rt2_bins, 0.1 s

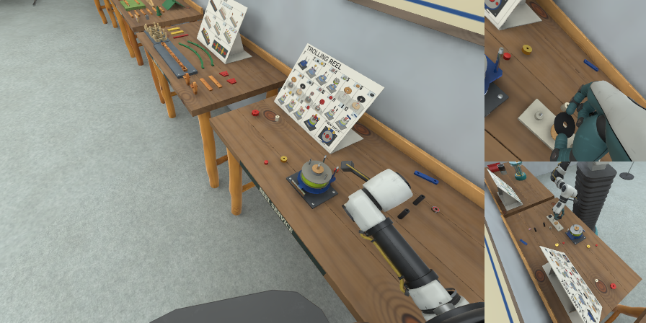R 356 -458 943, 0 0 -100, 52 -86 0, 19, tips 17 23 107, 17 69 108, 6 45 64, -10 42 57, -22 41 52. Base. Camera 66 -19 1555, 65 -11 -76, -18 -98 0

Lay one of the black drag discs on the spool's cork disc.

0 142 138 134 128 128 140 244 128 128 128 128 128 128 128 128 128 128 128 128 128 128 128 128 128 128
